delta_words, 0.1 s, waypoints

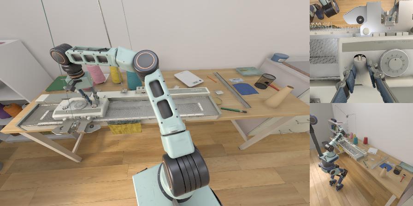R -373 449 443, 0 100 1, -96 0 -29, 30. Base. Camera 525, 0 72 69, 100 0 0

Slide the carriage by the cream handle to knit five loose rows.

R right 20 tipaway 0 close 15 B500500500
